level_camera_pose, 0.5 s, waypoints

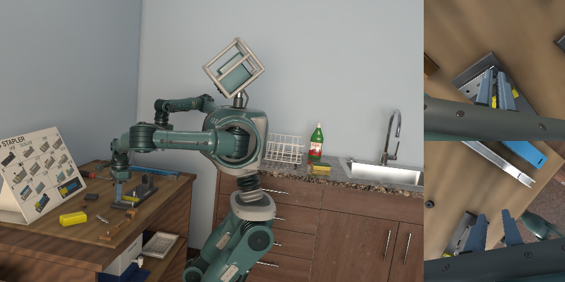R -220 395 1746, 0 100 0, 85 0 53, 25. L -330 530 1399, 0 100 0, -48 0 88, 7. Base. Camera 577, 2 19 98, 100 -9 0
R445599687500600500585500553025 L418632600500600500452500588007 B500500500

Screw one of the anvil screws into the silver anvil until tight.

L418633600500600500557500582000
